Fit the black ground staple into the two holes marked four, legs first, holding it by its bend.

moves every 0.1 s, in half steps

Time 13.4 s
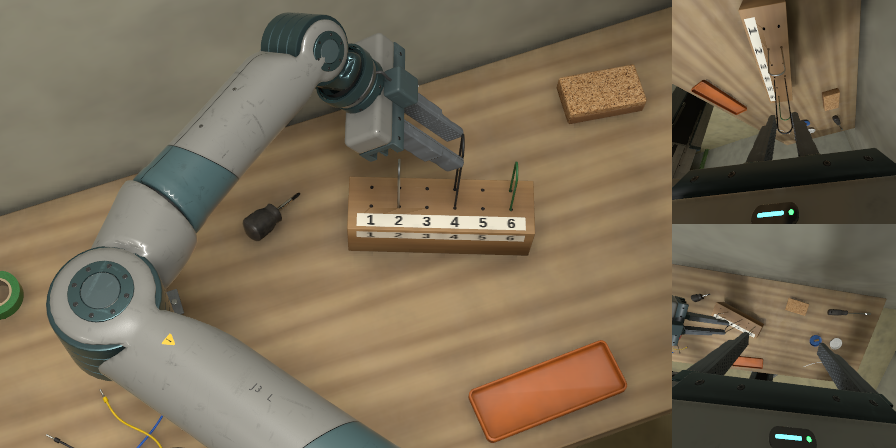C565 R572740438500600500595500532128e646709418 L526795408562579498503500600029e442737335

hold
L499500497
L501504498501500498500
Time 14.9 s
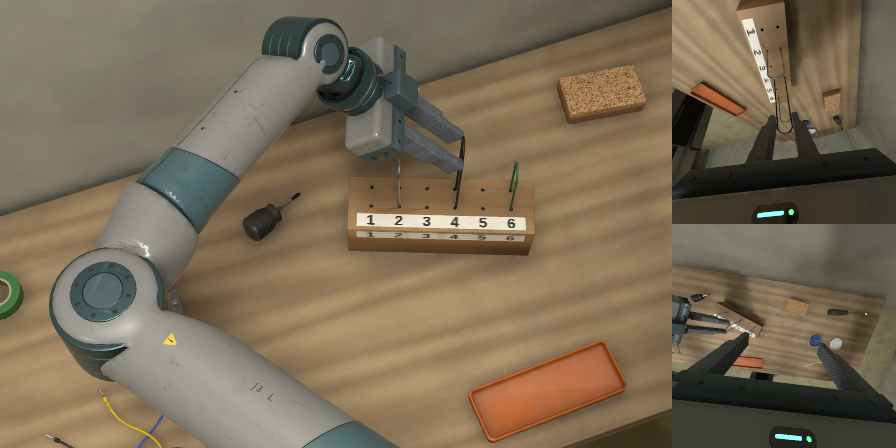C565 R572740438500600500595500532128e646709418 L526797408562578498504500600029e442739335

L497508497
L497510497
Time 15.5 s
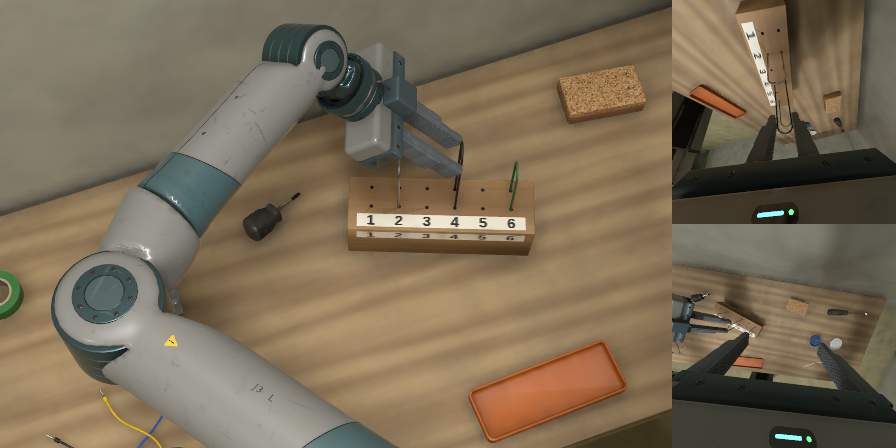C565 R572740438500600500595500532128e646709418 L526800408562578498504500600029e442740335

L499514497
L499514497
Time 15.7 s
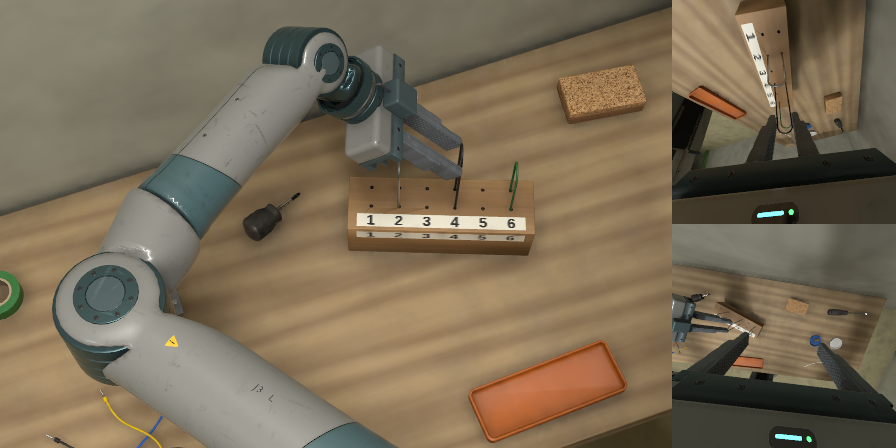C565 R572740438500600500595500532128e646709418 L526801408562578498504500600029e442741335

L499514497
L499514497
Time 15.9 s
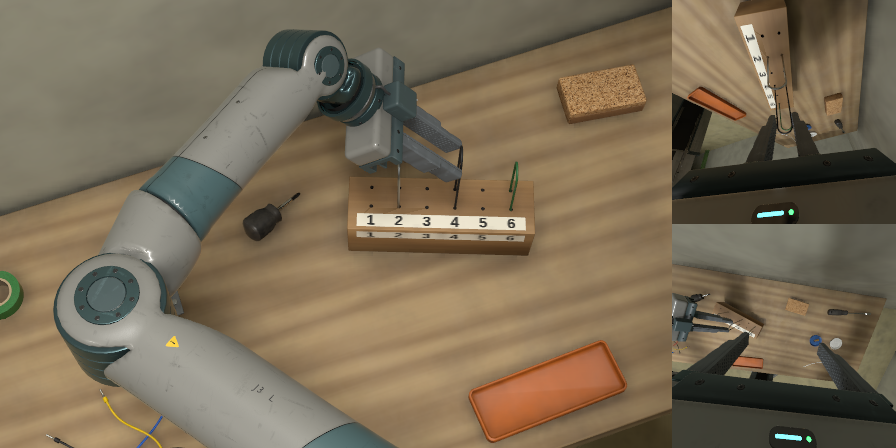C565 R572740438500600500595500532128e646709418 L526802408562578498504500600029e442742335

L499514497
L499514497
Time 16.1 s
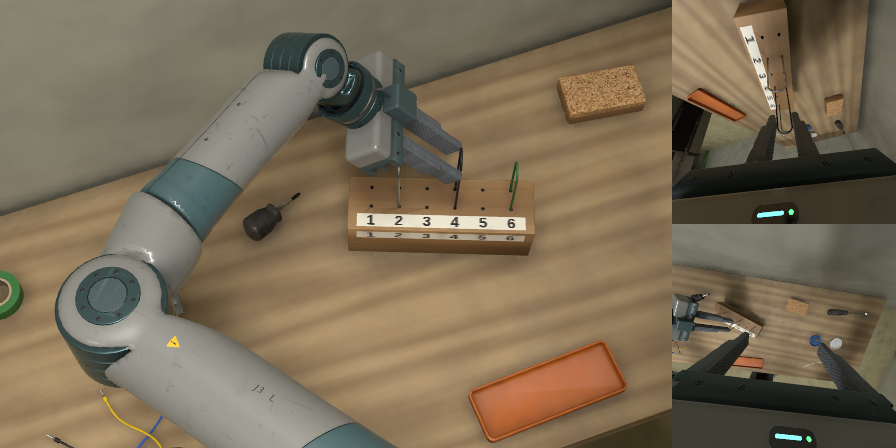C565 R572740438500600500595500532128e646709418 L526804408562578498504500600029e442742335

L499512497
L500512496
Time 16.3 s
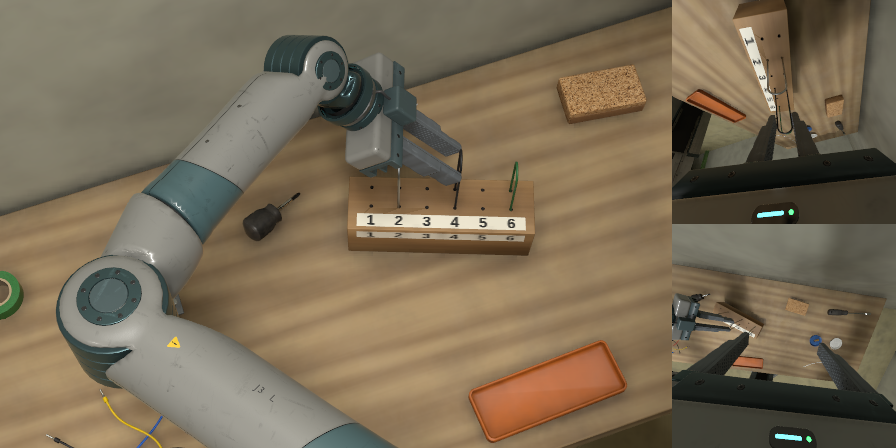C565 R572740438500600500595500532128e646709418 L526805408562578498504499600029e442743335

L500514496
L500514496
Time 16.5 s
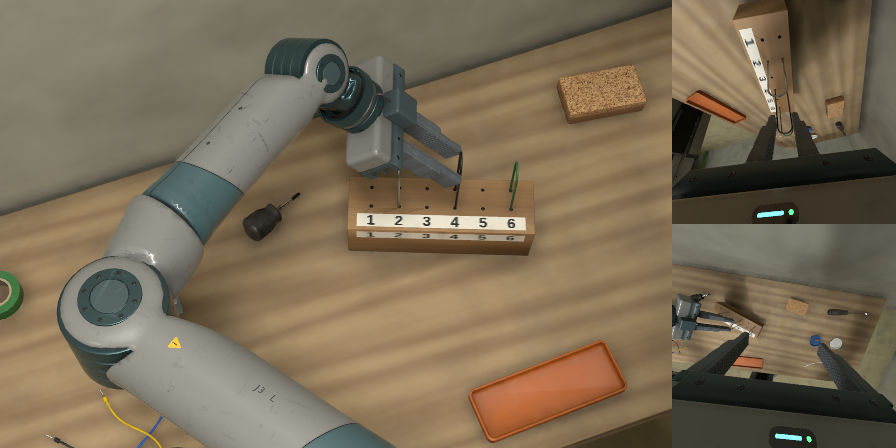C565 R572740438500600500595500532128e646709418 L526806408562578498504500600029e443744335

L499514497
L499512497
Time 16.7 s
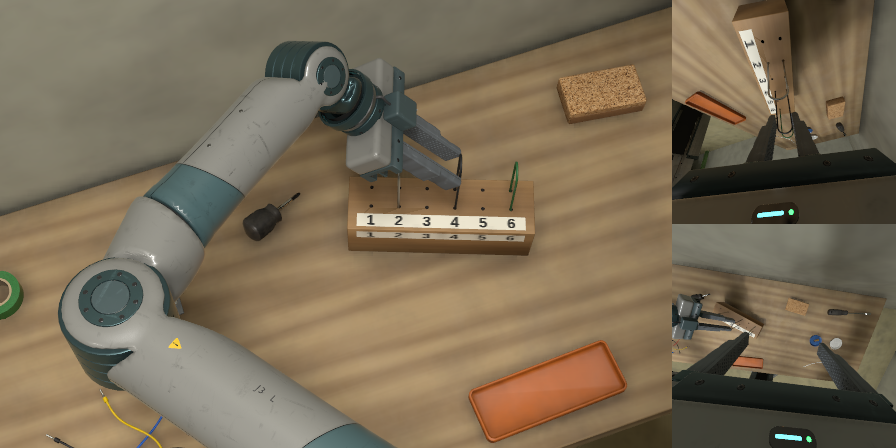C565 R572740438500600500595500532128e646709418 L526807408562578498504500600029e443744335

L499512497
L499512497
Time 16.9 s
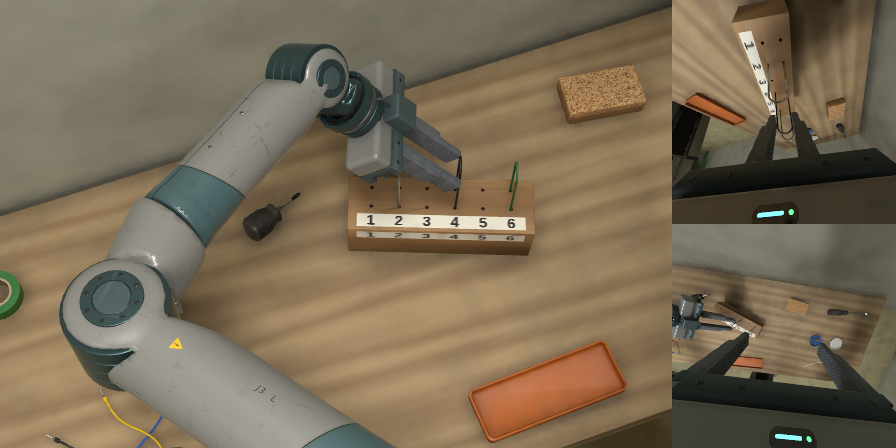C565 R572740438500600500595500532128e646709418 L526808408562578498504500600029e443745335

L499514497
L499514497
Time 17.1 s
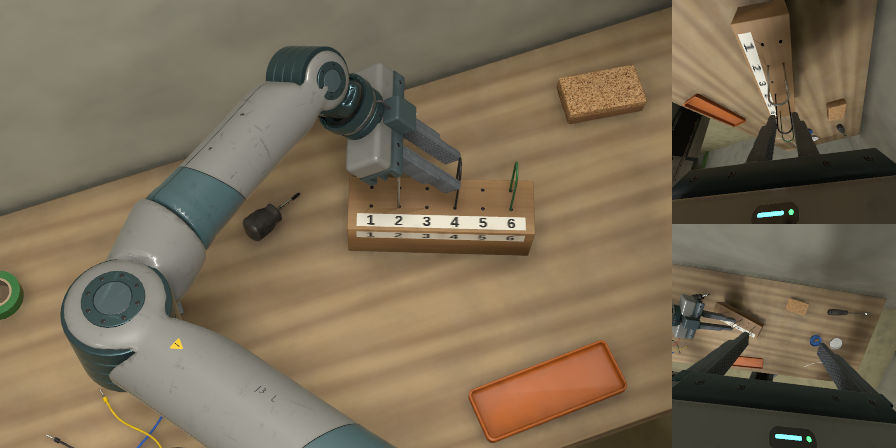C565 R572740438500600500595500532128e646709418 L526810408562578498504500600029e443746335

L499514497
L499512497
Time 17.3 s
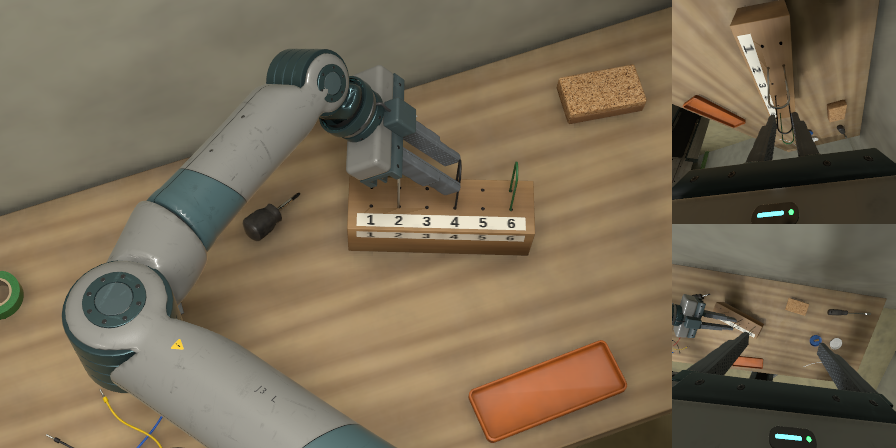C565 R572740438500600500595500532128e646709418 L526811408562578498504500600029e443746335

L499510497
L499508497
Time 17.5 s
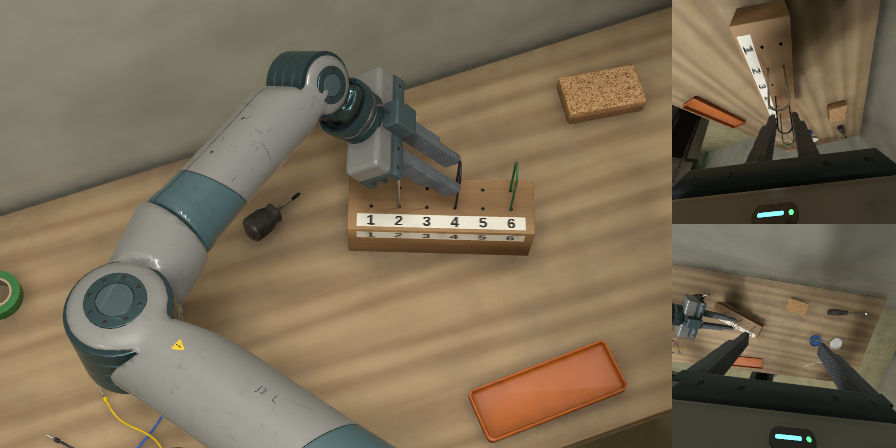C565 R572740438500600500595500532128e646709418 L526811408563578498504499600029e443747335

L497510497e501498503
L499498497e503502503
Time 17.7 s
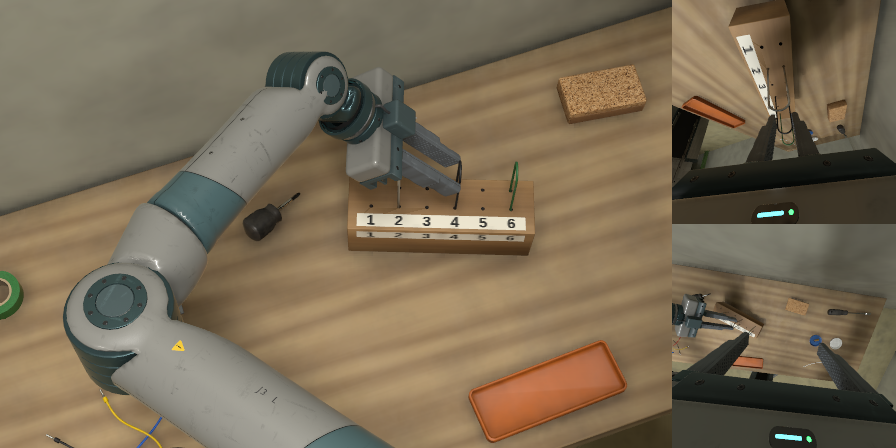C565 R572740438500600500595500532128e646709418 L526811408563578498504499600029e443747335

Le504500506
L499498497
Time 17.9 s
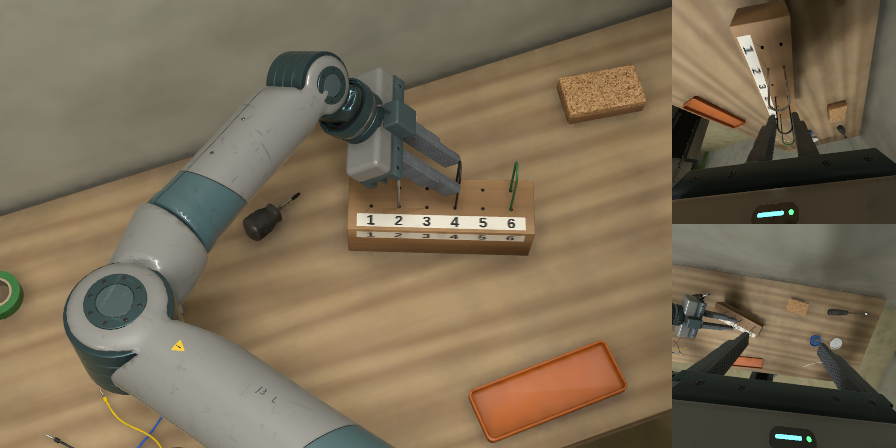C565 R572740438500600500595500532128e646709418 L526811408562578498504500600029e443747335

hold
hold
hold
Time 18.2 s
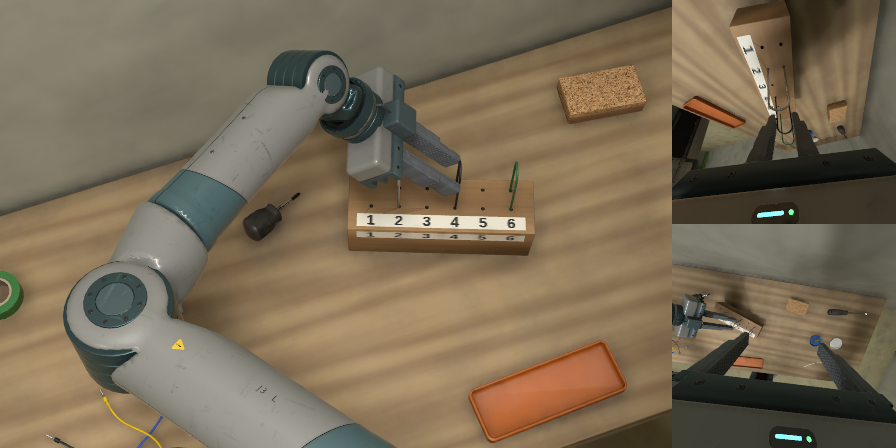C565 R572740438500600500595500532128e646709418 L526811408562578498504500600029e443747335

L497498497500500500517
hold
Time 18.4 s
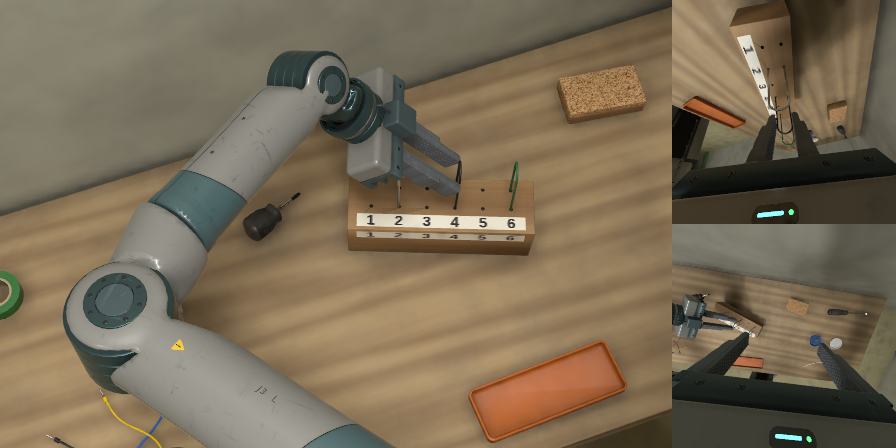C565 R572740438500600500595500532128e646709418 L526811408562578498504499600038e443747335

hold
hold
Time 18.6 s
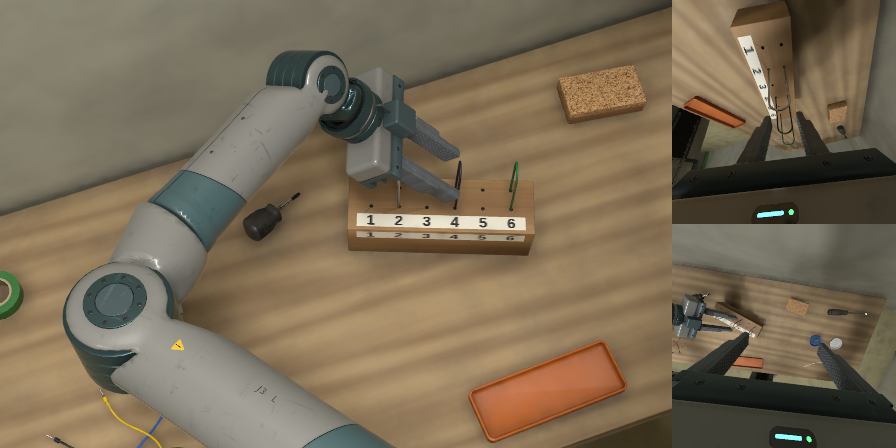C565 R572740438500600500595500532128e646709418 L526811408562578498504500600046e443747335

L499492497502500501524
L499480497
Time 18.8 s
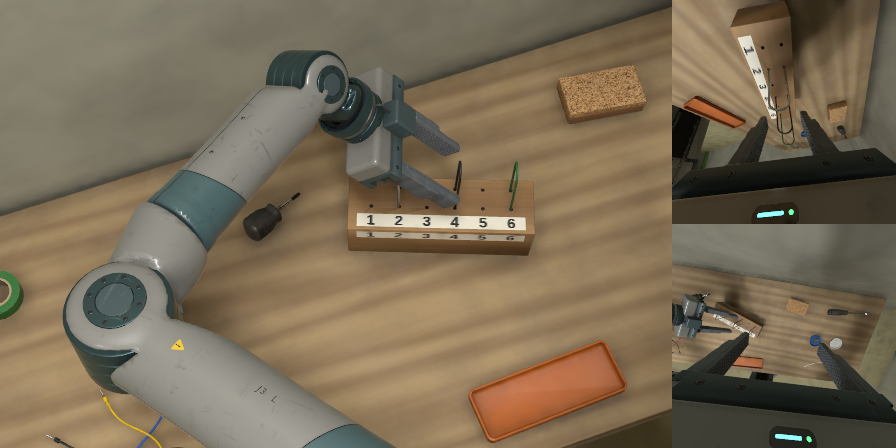C565 R572740438500600500595500532128e646709418 L526811408562578498504500600070e443747335

L499456497500500500519
L499426497500500500500
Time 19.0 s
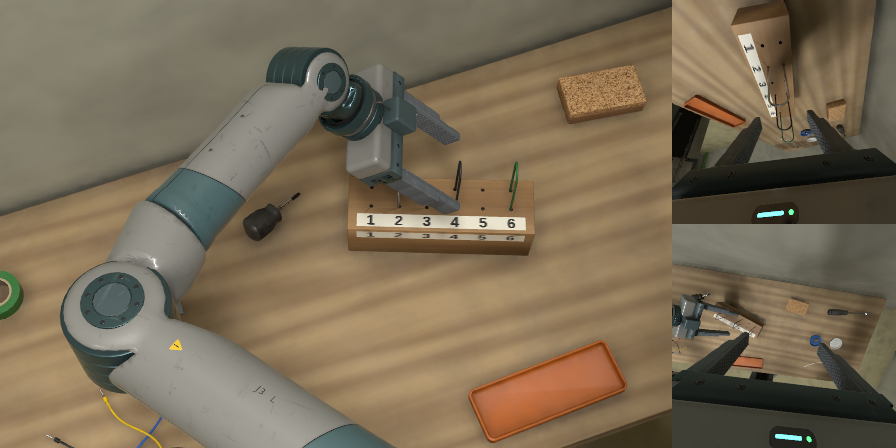C565 R572740438500600500595500532128e646709418 L526809408562578498504499600089e443746335

L501404498500500500520
L499392497
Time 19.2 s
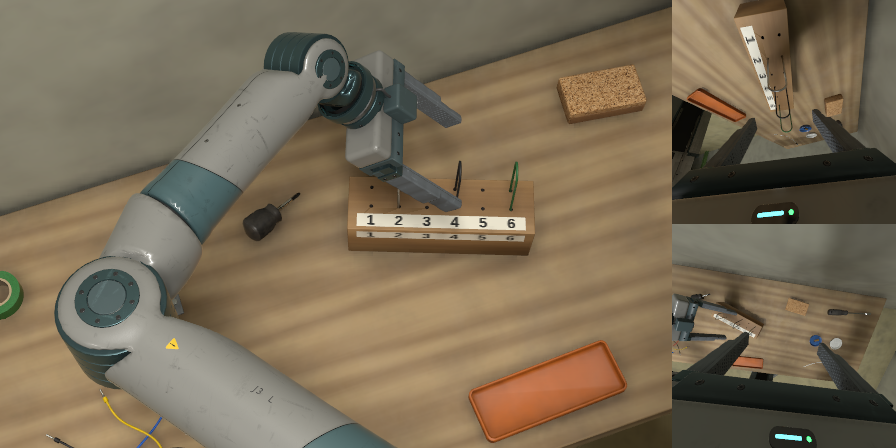C565 R572740438500600500595500532128e646709418 L526801408562579498504499600109e442742335

L499398497500500500519e499446504
L499414497
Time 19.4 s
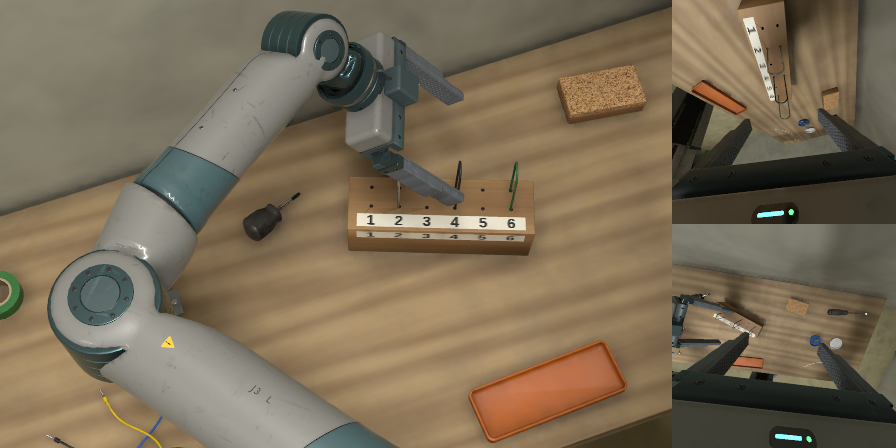C565 R572740438500600500595500532128e646709418 L526792408562579498504499600128e442737335

L500440496
hold
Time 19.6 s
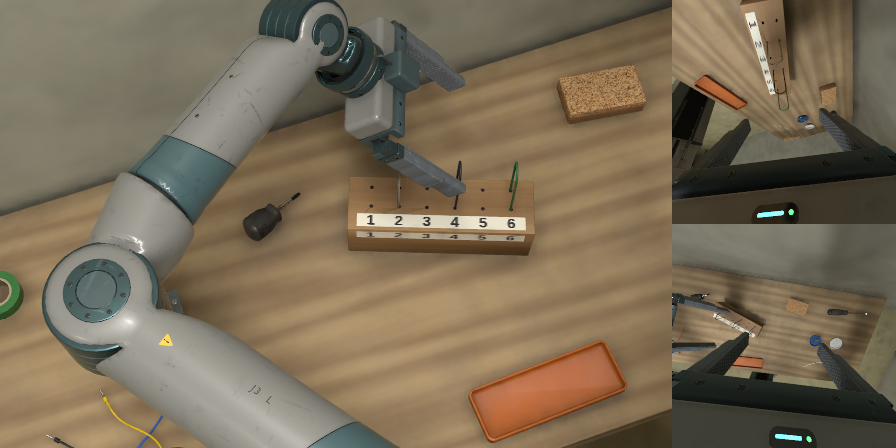C565 R572740438500600500595500532128e646709418 L526786408562579498504499600128e442734335

L499486497
L499498497
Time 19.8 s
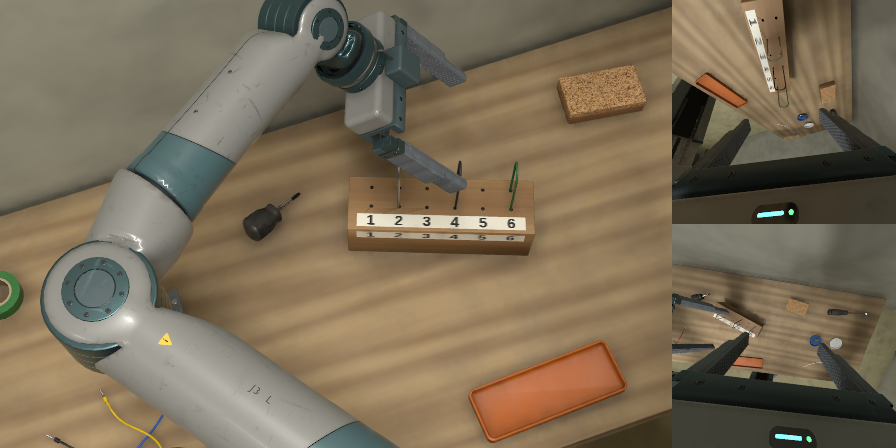C565 R572740438500600500595500532128e646709418 L526784408562579498504499600128e442733335

hold
hold
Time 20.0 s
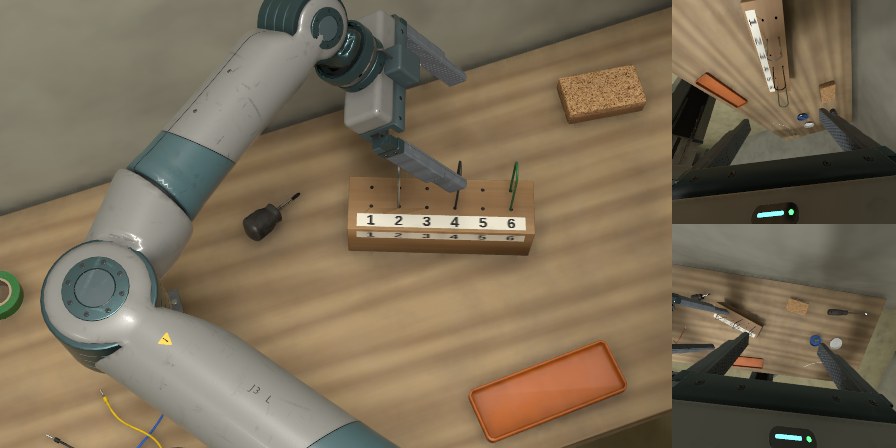C565 R572740438500600500595500532128e646709418 L526784408562579498504499600128e442733335

hold
hold
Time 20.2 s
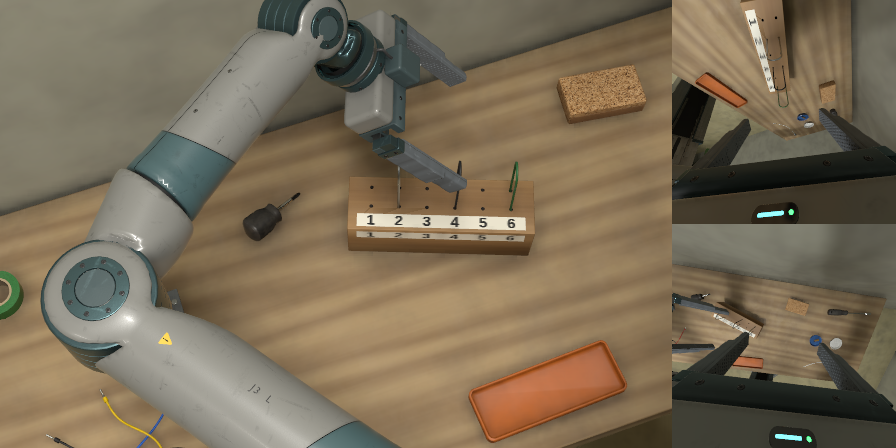C565 R572740438500600500595500532128e646709418 L526784408562579498504499600128e442733335

hold
hold
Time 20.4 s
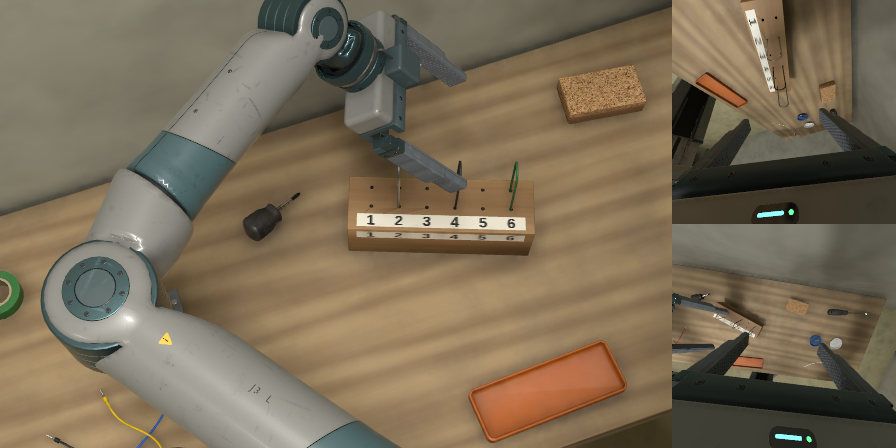C565 R572740438500600500595500532128e646709418 L526784408562579498504499600128e442733335

hold
hold
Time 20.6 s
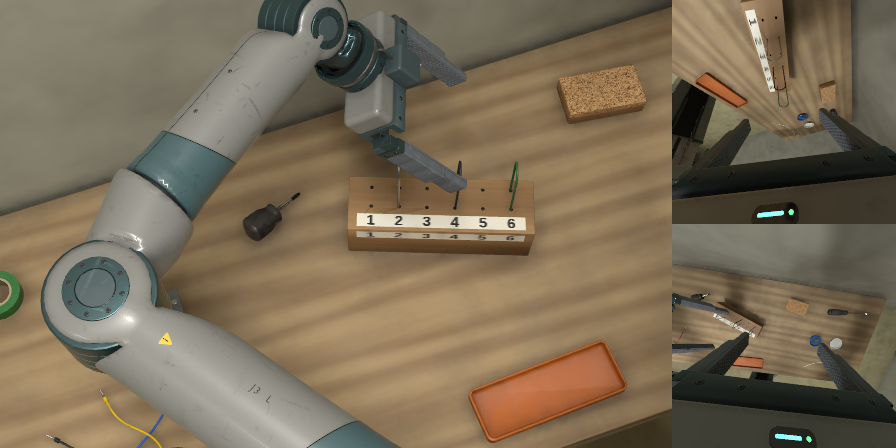C565 R572740438500600500595500532128e646709418 L526784408562579498504499600128e442733335

done
